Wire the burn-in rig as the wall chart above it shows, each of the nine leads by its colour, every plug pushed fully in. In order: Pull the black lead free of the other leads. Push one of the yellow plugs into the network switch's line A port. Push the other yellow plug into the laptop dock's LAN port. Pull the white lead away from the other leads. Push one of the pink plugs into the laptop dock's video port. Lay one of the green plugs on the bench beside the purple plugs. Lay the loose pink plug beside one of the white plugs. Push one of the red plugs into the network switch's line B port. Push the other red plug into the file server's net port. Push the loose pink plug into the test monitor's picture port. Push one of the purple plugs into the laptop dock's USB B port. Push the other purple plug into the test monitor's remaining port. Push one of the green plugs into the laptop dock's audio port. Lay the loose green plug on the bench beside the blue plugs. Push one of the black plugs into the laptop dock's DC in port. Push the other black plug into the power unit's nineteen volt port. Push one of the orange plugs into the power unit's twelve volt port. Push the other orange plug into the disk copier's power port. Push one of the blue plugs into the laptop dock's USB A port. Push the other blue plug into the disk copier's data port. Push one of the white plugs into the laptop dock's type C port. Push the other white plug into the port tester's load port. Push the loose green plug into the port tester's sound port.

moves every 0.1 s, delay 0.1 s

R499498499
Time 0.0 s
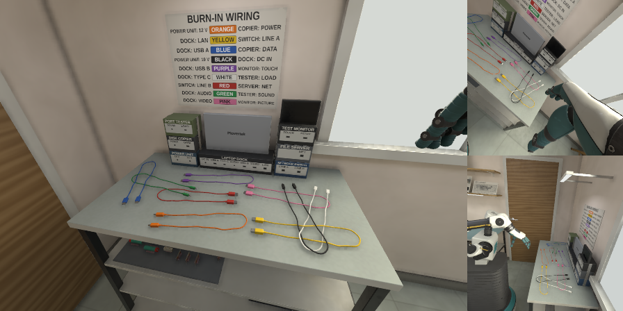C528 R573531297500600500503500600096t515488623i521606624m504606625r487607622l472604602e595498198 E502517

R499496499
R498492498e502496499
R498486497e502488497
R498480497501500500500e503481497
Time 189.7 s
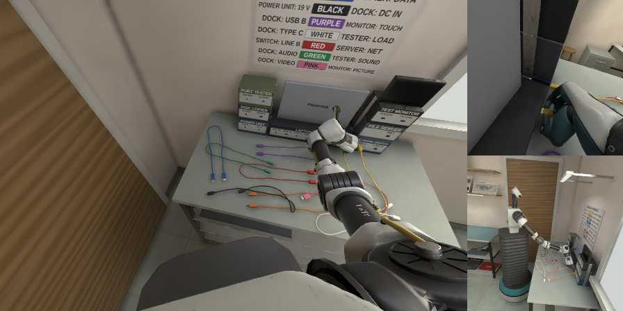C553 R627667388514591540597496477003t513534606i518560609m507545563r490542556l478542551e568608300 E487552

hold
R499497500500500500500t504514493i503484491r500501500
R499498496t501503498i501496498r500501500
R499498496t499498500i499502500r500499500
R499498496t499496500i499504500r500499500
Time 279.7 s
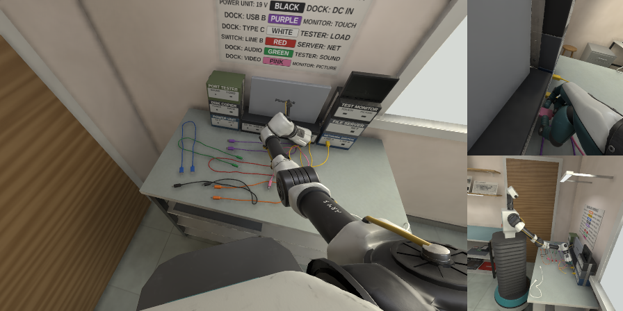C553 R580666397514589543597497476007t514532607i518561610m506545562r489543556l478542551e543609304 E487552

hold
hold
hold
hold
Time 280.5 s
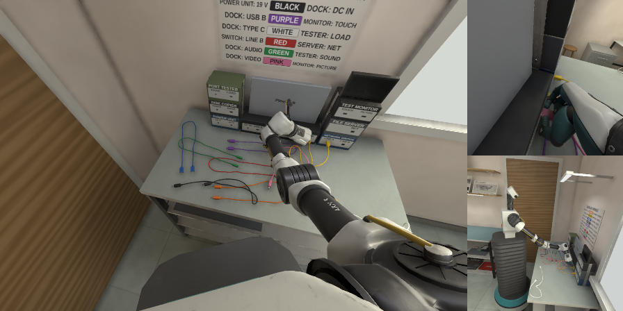C553 R580665398514589544597497475007t513531607i518561610m506545562r489543556l478542551e543608304 E487552

R497502490t499495501i499505500
R495505483
R495505482t500498499
R496504485t501501499i500503499m500499503r500499502l500499501
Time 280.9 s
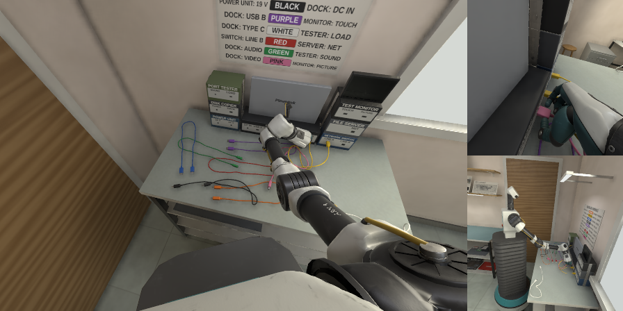C553 R579667394514589543597497475014t512527608i517565610m506545562r489543556l478542551e543612300 E487552

R497502491t502502499i500502499m500499505r500498503
Rt503502500i500500499m500499507r500498507l501498505
Rt503501499m500500506r500499507l501499504
Rt503504499i501494499m500500507r500500508l501499507
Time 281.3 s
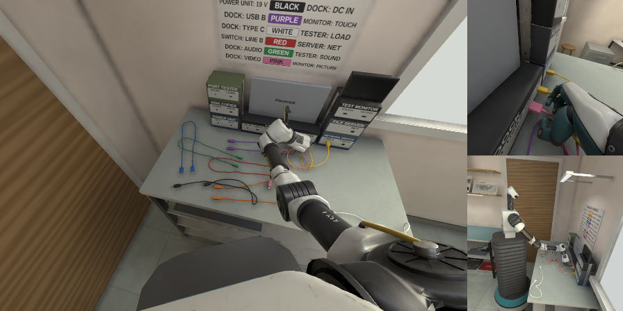C553 R578669390514589543597497475013t514528607i517568609m506544567r490541559l478540553e543616296 E487552

Ri501494499r500500504
Rt501503500i501494499
Ri501495500
Rt500501500i500495500
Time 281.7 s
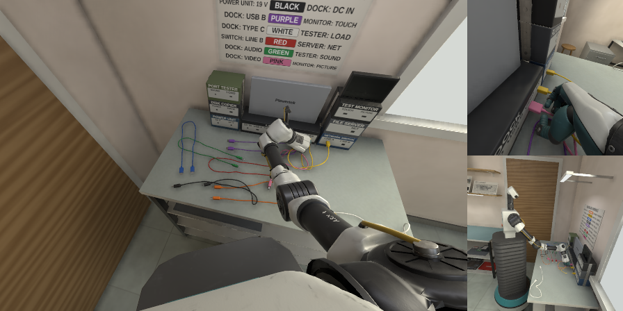C553 R578669390514589543597497475006t517531606i518561608m506543574r490540566l479539560e543616296 E487552

Rt500502500i500495500
Rt500503500i500495500
Rt500504500i500495500
Rt500504500i501495499
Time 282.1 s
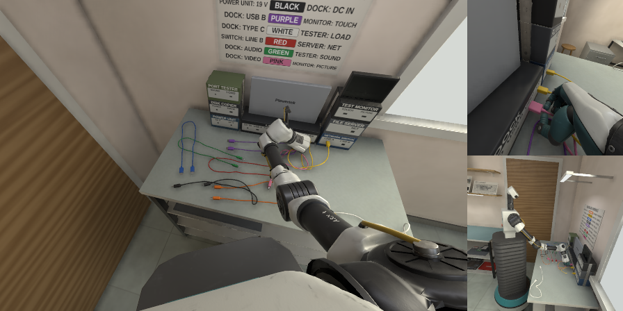C553 R578669390514589543597497475001t517534606i519556608m506543574r490540566l479539560e543616296 E487552

Rt500503500i500499499
Rt500499500i500499499
Rt501506496i502491495m500500499r500500498l500500499
Rt502514491i503484490m500500497r500500497l501500497
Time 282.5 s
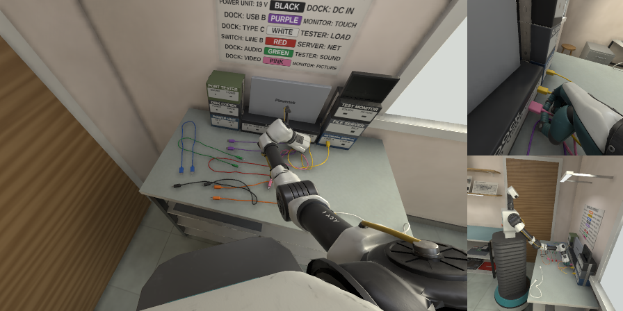C553 R578669390514589543597497475000t517536607i519554608m506543574r490540566l479539560e543616296 E487552

Rt503520487i504480485
Rm500500497r500500497l501501497
Rm500500497r500500497
Rt502518490i504483488m500500497l500500498
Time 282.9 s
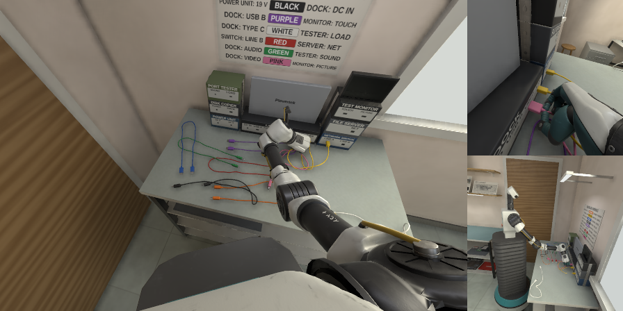C553 R578669390514589543597497475000t518538605i519551607m506544571r490540563l479540557e543616296 E487552

Rt502514493i503486491m500500497r500500497l500500498
R499496500t501509496i502490494m500500497l500500498
Rt501510495m500500497r500501497l500501498
Ri502489493m500500497r500501497l500501498
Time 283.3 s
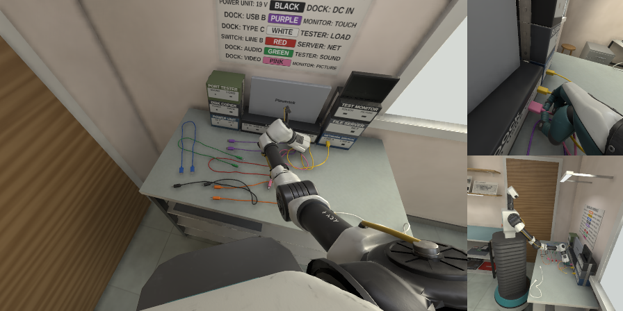C553 R578669390514589543597497475000t518537605i519552608m506544567r490540559l479540554e543616296 E487552

Rt502513493i503487491m500500497l500501498
Rt502515492i503485490m500501498r500501499
Rt502517490i503483488l500501499
Rt503519488i505481486m500501499r500502499
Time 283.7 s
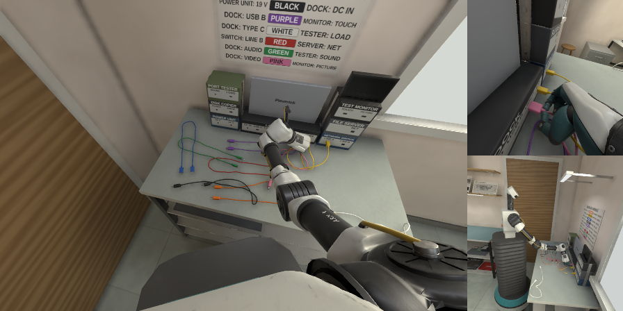C553 R578669390514589543597497475000t518538605i519552608m506544563r490541557l478541551e543616296 E487552

R500498499t503520487i505480485
R501498501
R501497504
R501496506
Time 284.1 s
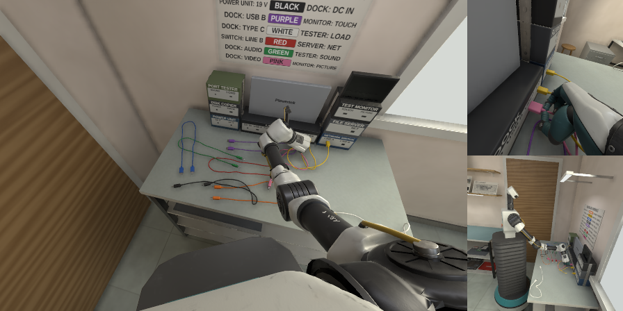C553 R578669390514589543597497475000t518538605i519551608m506545562r490543556l478542551e543616296 E487552

R502495508
R502495509
hold
hold
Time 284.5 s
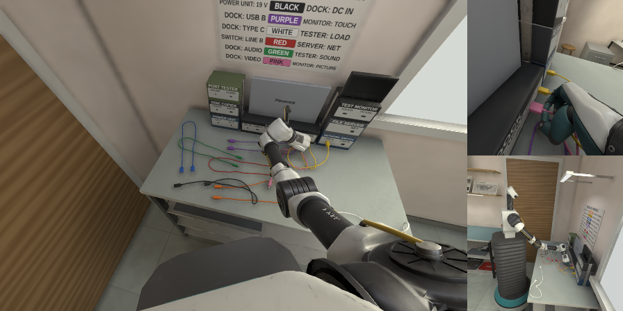C553 R579669392514589543597497475000t517538605i519551607m506545562r490543556l478542551e543614299 E487552

R501495507
R500495506
hold
R501495507
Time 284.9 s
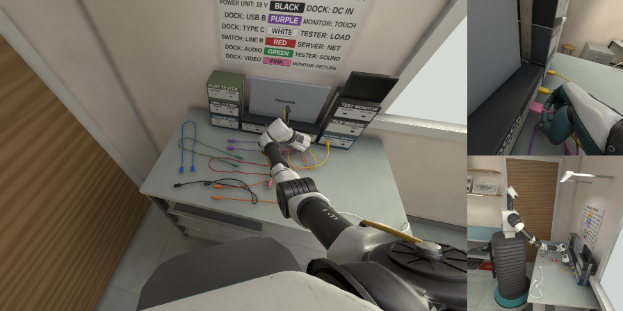C553 R579669391514589543597497475000t518538605i519551607m506545562r490543556l478542551e543615298 E487552

hold
hold
R499496503t503518489i504483487m500500501r500500501l500499501
R498497499t501508495i501494494m500500504r500498503l501498502
R497498499t500497501i499506499m500499508r500499505l501499504
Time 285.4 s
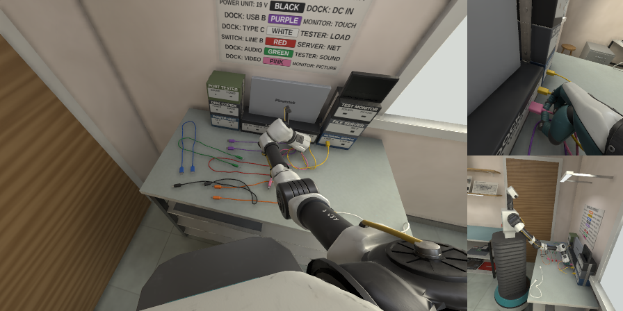C553 R579669391514589544597497475000t518538605i519552607m506545563r490543557l478541551e543615298 E487552

R497498499t500493503i499511500r500499505l501499505
R498497498t500491504i498510501r500499504
R498495497t500495501i499507501m500500502r500500502
R499492496i500502501m500500502r500500502l500500502
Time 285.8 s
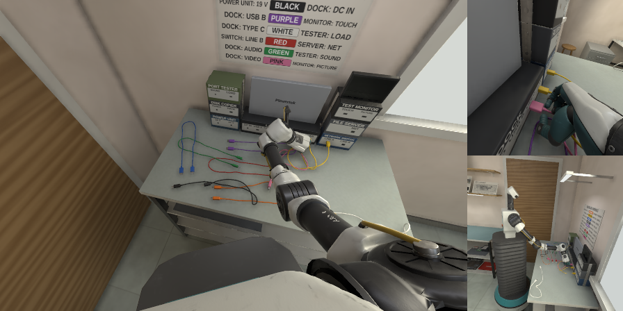C553 R578668390514589544597497475007t517531608i518563608m506544570r490541562l479540557e543616296 E487552

R499488496i500499500m500500502r500500502
R498483494m500500502l500500502
R497479492m500500502r500500502
R496476488
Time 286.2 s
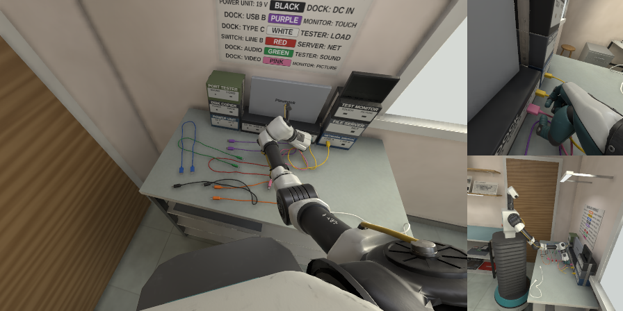C553 R577663389514589544597497475008t517531607i518563608m506544573r490541564l478540559e543617294 E487552

R496475485r500499501l500499501
R496475484
R495475484
R495476484
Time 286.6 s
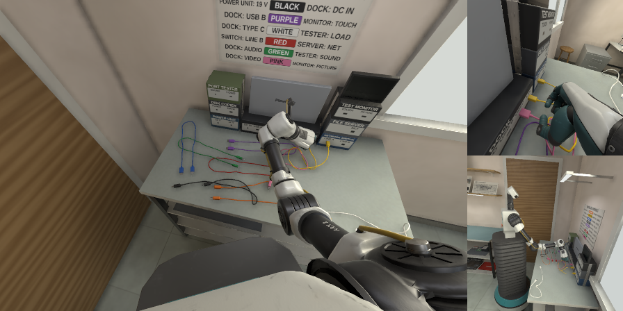C553 R576653383514589544597497475008t517531607i518563608m506544574r490540566l478539560e544621289 E487552

R496477485
R498485490
hold
R499498499
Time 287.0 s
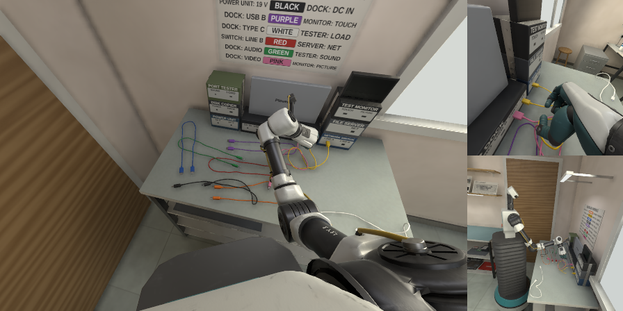C553 R575646378514589544597497475008t517531607i518563608m506544574r490540566l478539560e544623286 E487552

hold
Ri500501500
R501500497500497500500
R503504494501494501500
R506508490501490501500
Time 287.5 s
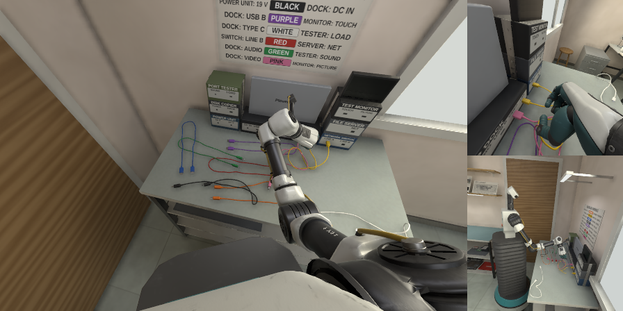C553 R575647378512589544598497478008t517531607i518564608m506544574r490540566l478539560e545624285 E487552

R509510487502486501500
R511514485502482501500
R511516484502480501500
R510513485502481501500
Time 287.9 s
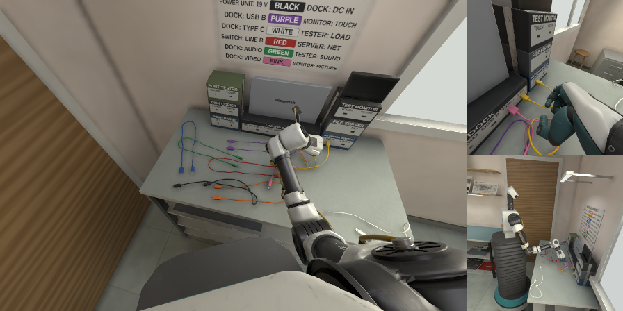C553 R579653373501588547600499500008t517531607i518564608m506544574r490540566l478539560e553629274 E487552

R507510487502485501500
R505507491502489501500
R502504494501493500500
R501501497500496500500
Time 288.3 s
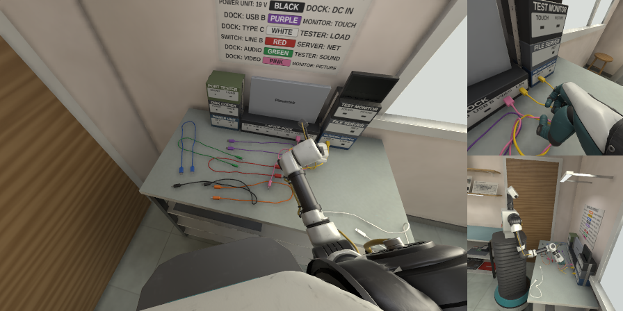C553 R581657369490587549598500520008t517531607i518564608m506544574r490540566l478539560e564631261 E487552

hold
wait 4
R499499500
R500500500
hold
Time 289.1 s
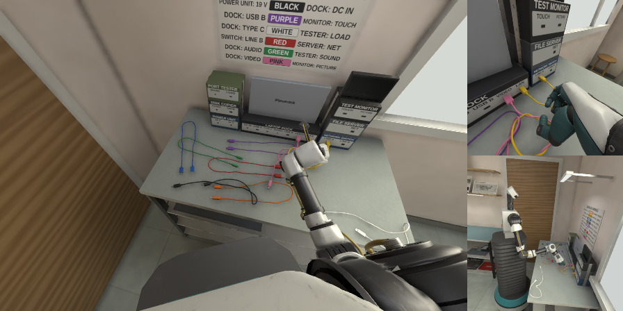C553 R581658368489587548597500522008t517531607i518564608m506544574r490540566l478539560e566630260 E487552

hold
R499498499
hold
B503505500
B507515500
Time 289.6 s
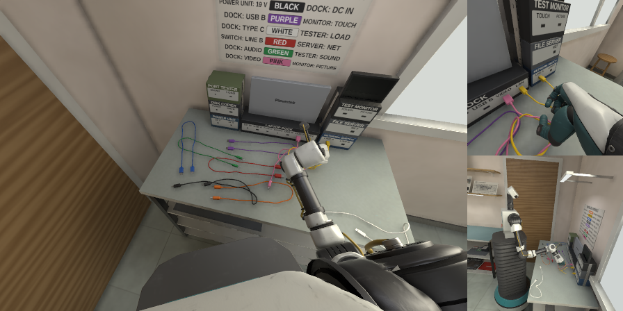C553 R582658368489587548597500522008t517531607i518564608m506544574r490540566l478539560e566630260 E487552

B512526500
B517536500
B521545499
B524552499
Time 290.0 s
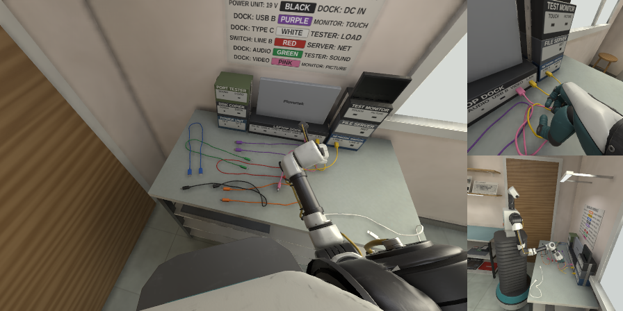C553 R580658368489587548597500522008t517531607i518564608m506544574r490540566l478539560e567631259 E487552

B527557499
B528559499
B528560499
B527558500
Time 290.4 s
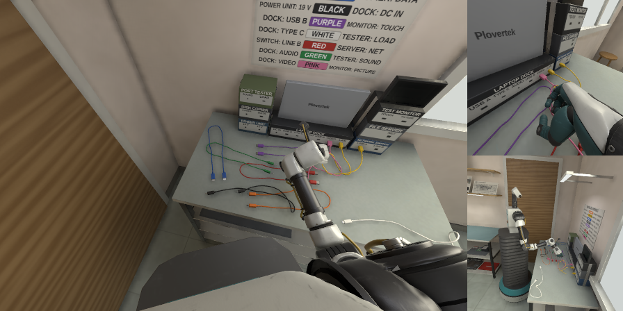C553 R581658368489587548597500522008t517531607i518564608m506544574r490540566l478539560e570630259 E487552

B527556500
B524550499
B520543499
B516534499
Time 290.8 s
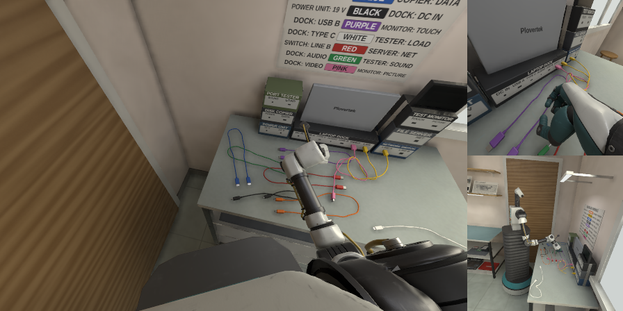C553 R582658368489587548598500522008t517531607i518564608m506544574r490540566l478539560e570630259 E487552

B511524500
B506513500
hold
hold
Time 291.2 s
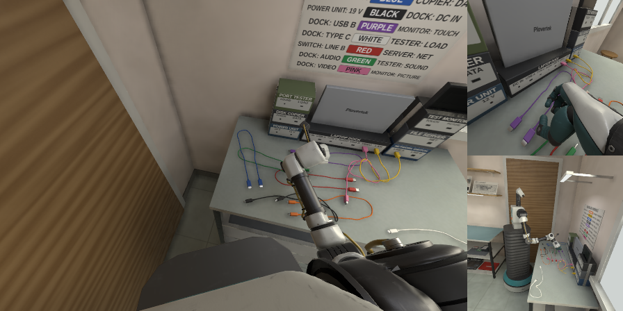C553 R583658368489587548598500522008t517531607i518564608m506544574r490540566l478539560e569630259 E487552

hold
hold
hold
hold
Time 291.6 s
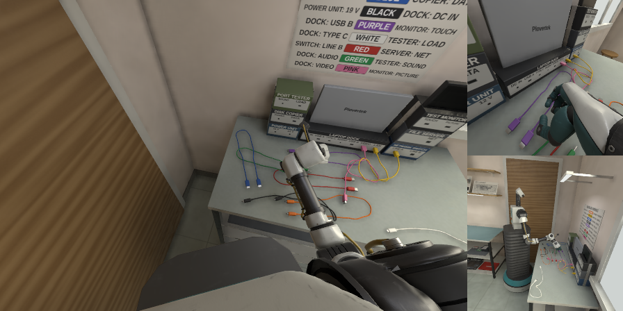C553 R581658368489587548597500522008t517531607i518564608m506544574r490540566l478539560e566630260 E487552

hold
hold
hold
E491500
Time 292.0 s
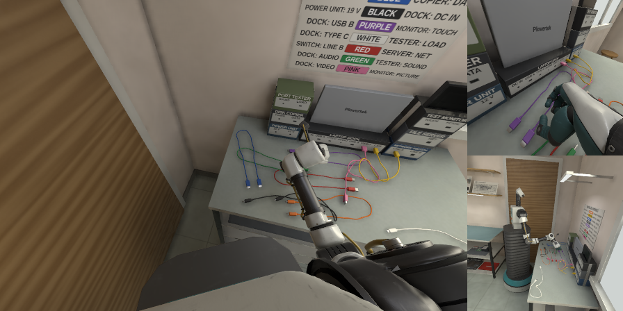C553 R582658368489587548597500522008t517531607i518564608m506544574r490540566l478539560e567630260 E487552

E468498
E435496
E404494
E387493
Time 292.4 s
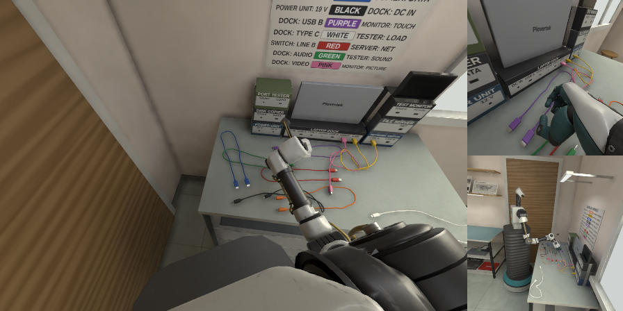C553 R559658379481587546593500537008t517531607i518564608m506544574r490540566l478539560e561630269 E478552

E389493
E411494
E445497
hold
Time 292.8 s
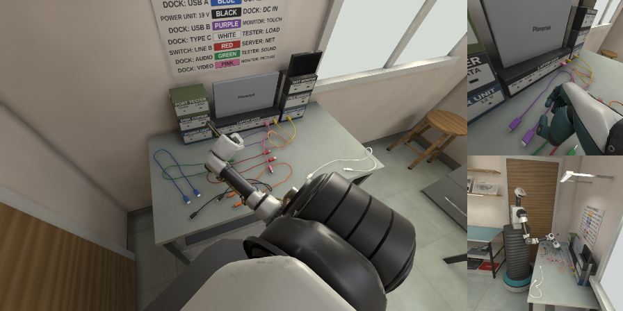C551 R489659388464587533568500573008t517531607i518564608m506544574r490540566l478539560e538631291 E453550

hold
hold
hold
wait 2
R502498497500497498500
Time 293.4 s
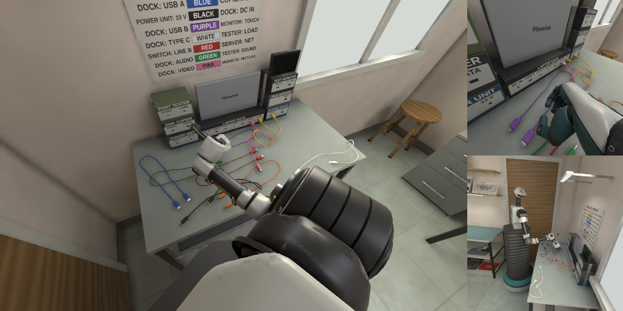C551 R480659387462587531564500577008t517531607i518564608m506544574r490540566l478539560e534631293 E450550

R504497494499493496500
R508496490499488493500
R512496487498484490500
R516496483498479487500
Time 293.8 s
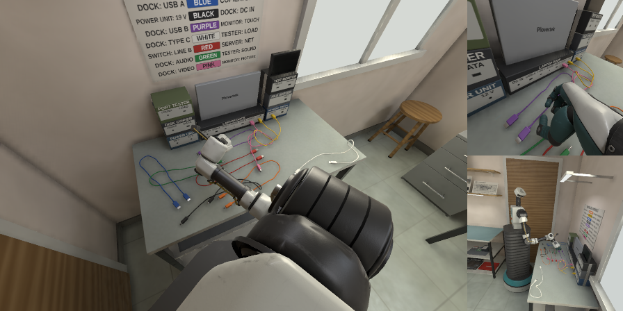C551 R482658385464589527556498583008t517531607i518564608m506544574r490540566l478539560e539631292 E450550

R517495481497476485500
R516496480497475484500
R515498480497474484500
R513503481497475484500
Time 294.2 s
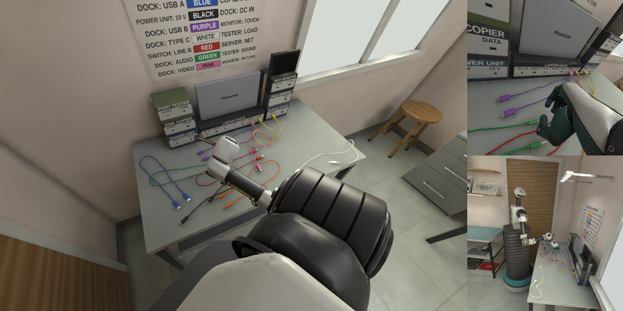C551 R488658379475596515529493595008t517531607i518564608m506544574r490540566l478539560e553627292 E450550

R509509483496476486500
R502516485496479489500
R496520489497483492500
R493519492498488494500
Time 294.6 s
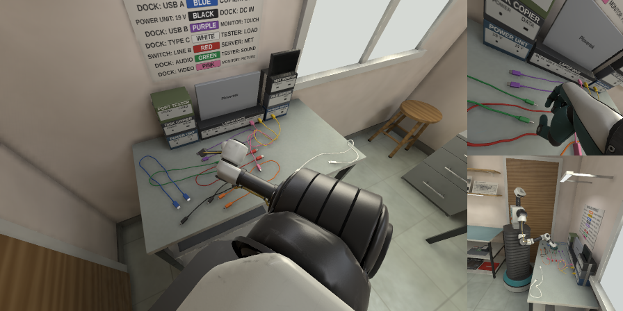C551 R494662370495600503489496599008t517531607i518564608m506544574r490540566l478539560e561623292 E450550

R493514495498492496500
R495507498
hold
hold
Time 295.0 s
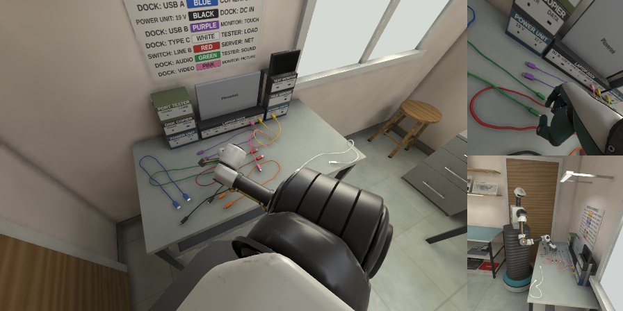C551 R492668368500600500476500597008t517531607i518564608m506544574r490540566l478539560e558626290 E450550

hold
R492505497500499500500
R485511495
R486513496
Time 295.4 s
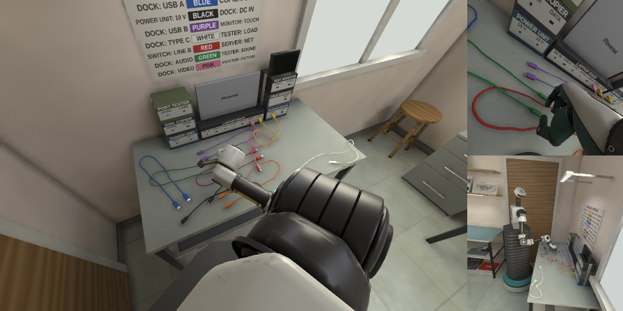C551 R490670367500600500475500597008t517531607i518564608m506544574r490540566l478539560e556627289 E450550

R492511498
R497508499
R500506499
hold
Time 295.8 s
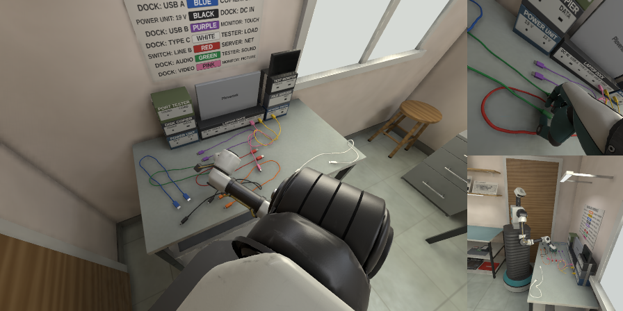C551 R487675366500600500475500597008t517531607i518564608m506544574r490540566l478539560e550630285 E450550

R500500499
hold
Rt500505500i500495500
hold
Ri501495500
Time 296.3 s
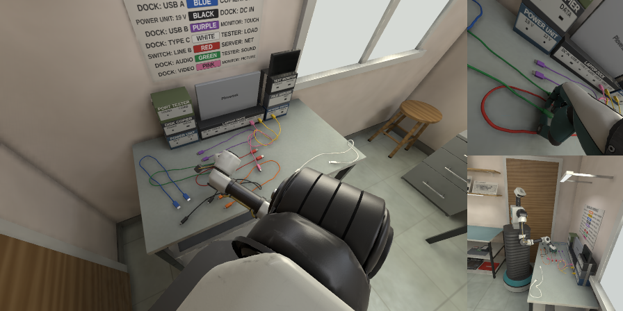C551 R488676366500600500475500597005t517533607i518561608m506544574r490540566l478539560e550630285 E450550

Ri501495500
Ri501495500
Rt500500498i500497498
Rt502509493i502490493m500500498r500501498l501501498
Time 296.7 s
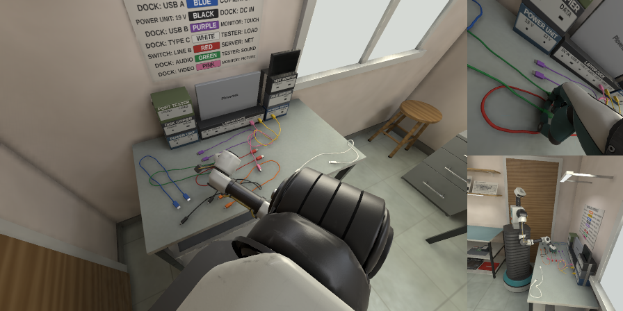C551 R488675366500600500475500597000t517535607i519557609m506544574r490540566l478539560e550630285 E450550

Rt502517488i503485488m500500497r500500497
Rt503519488i504483488m500500497r500500497l501500497
Rt502520488i503481488m500500497r500500497l501500497
R499498499m500500497r500500497
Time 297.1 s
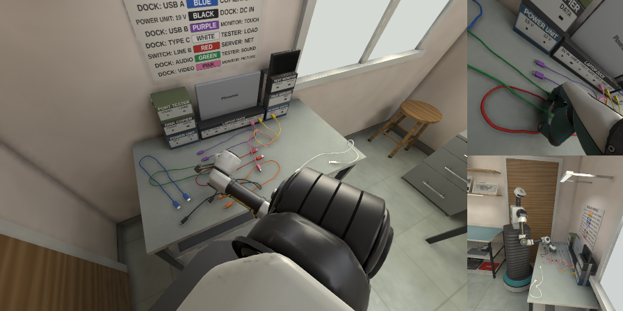C551 R488676366500600500475500597000t518536605i519556607m507544571r490540563l479540558e550630285 E450550

R499496499i504481487m500500497r500500497l500500498
R499493500m500500497r500500497l500500498
R499491500
R499491499i504481486m500500497r500501497l500501498
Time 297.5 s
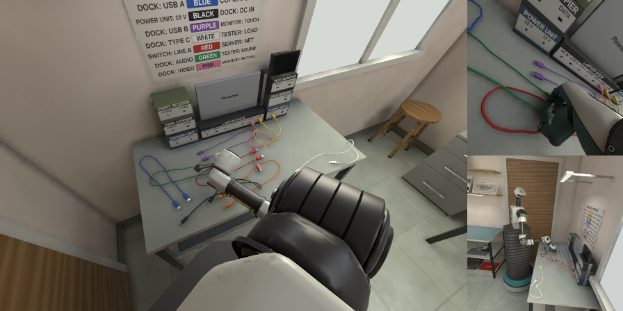C551 R488674366500600500475500597000t517536606i519556608m507544567r491540559l479540554e550630285 E450550

hold
Rt504520487m500500497l500501498
Rm500501498r499501499
hold
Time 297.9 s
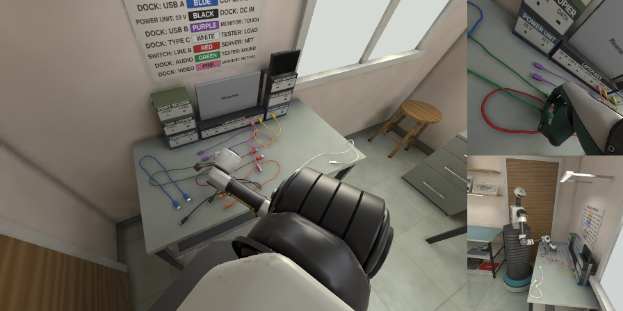C551 R487673366500600500475500597000t517535606i519556608m507544564r491541557l479541552e551630286 E450550

hold
R499493500499497501500r500502499l500501499
R498487500498494502500
R495481500496490502500
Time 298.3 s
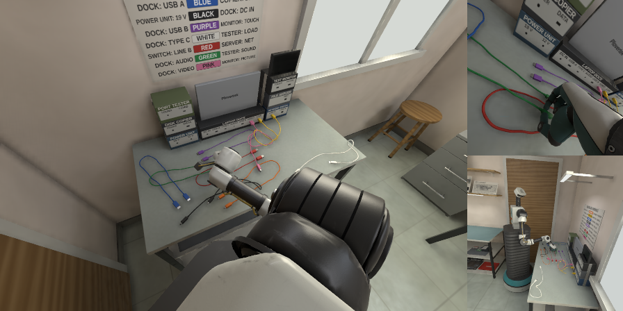C551 R487672366500600500473500596000t518535606i519556608m507545563r490542556l478541551e552629287 E450550

R492480500495486503500
R488480499493482504500
R485484498492481505500
R482487499491480506500
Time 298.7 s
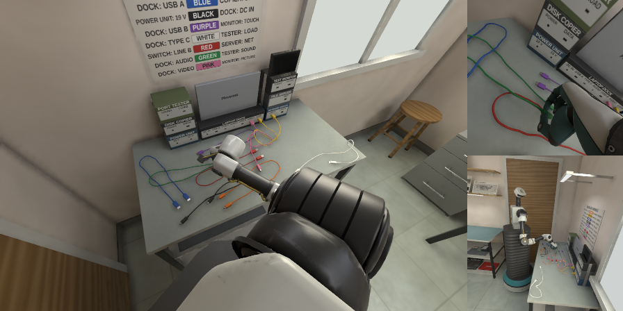C551 R484664366496599490452507587000t518535606i519556608m507545563r490543556l478542551e558624296 E450550

R481491499491479507500
R481494499491479507500
R481496498491480508500
R480496498491480508500
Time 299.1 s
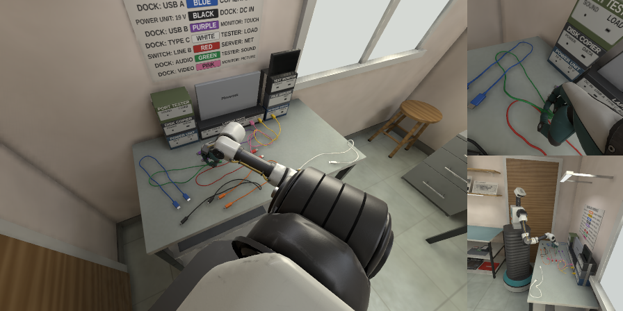C551 R476661365492597476427511568000t518535606i519556608m507545563r490543556l478542551e559618306 E450550

R481496498491480509500
R481496498492481510500
R482496498493482510500
R484496498493484509500
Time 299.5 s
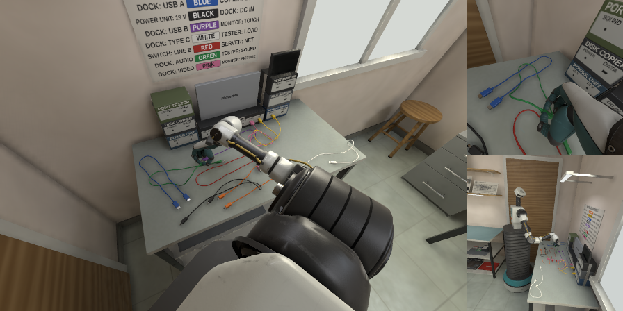C551 R468660363488591461410507543000t518535606i519556608m507545563r490543556l478542551e551616314 E450550

R488497498495488507500
R492497498497492505500
R494497498498494504500
hold
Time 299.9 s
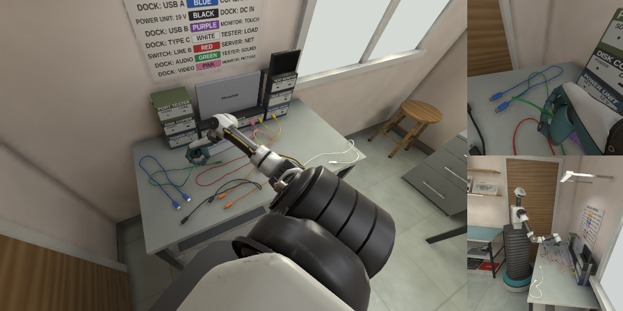C551 R463659363487587453404501527000t518535606i519556608m507545563r490543556l478542551e543615317 E450550

hold
hold
hold
B501501500
B505508500
